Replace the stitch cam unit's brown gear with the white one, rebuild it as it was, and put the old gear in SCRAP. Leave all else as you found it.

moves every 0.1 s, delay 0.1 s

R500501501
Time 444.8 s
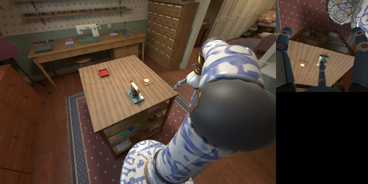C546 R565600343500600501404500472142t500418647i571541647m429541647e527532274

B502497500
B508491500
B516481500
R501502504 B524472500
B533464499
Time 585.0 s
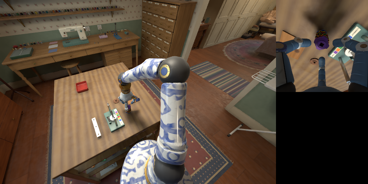C547 R478658367500600500413500451056t500464637i531518637m469517637e526551321

R500531500
R500532500
R500530500
R500524500
R500517500
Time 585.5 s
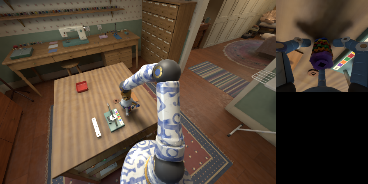C547 R478673367500600500413500451056t500464637i531518637m469517637e523557327

R501510500
hold
hold
Rt500502498i498499497m502499497
Rt500506495i496498495m504498495
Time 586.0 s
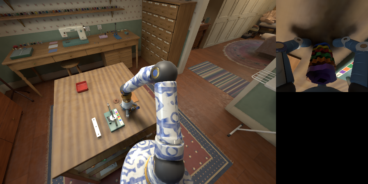C547 R478677368500600500413500451055t500464637i531518637m470517637e522559329

Ri496498496
Ri496498498m504498498
Rt500501499i496498499m503498499
Ri495497500m505498500
Rt500501500i495497500m504498500
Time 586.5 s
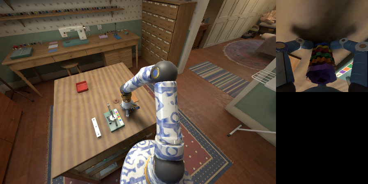C547 R478677368500600500413500451042t500470632i524514633m475514633e522559329

Rt500502500i496497500m504498500
Rt500503500i498499500m504497500
Rt500499500i498499499m502499499
Rt500501499i495497497m504497497
Rt500503499i493496496m506496496
Rt500503499i494497497m505497497
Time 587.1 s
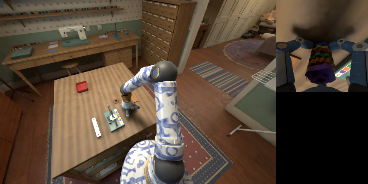C547 R478677368500600500413500451038t500469633i522512633m478512632e522559329

Rt500504498
Ri494497497m506497497
Rt500505498i494496497
hold
hold
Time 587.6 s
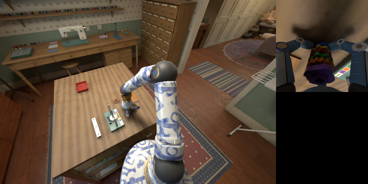C547 R478677368500600500413500451036t500470632i521512632m479512632e522559329

R500498500
R500494500
R500491500
R500489500
R500486500
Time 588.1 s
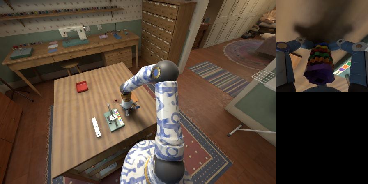C547 R478674368499600501413500451036t500470632i521512632m479512632e523557328

R500481500
R500475500
R500471500
R500468500
R500466500
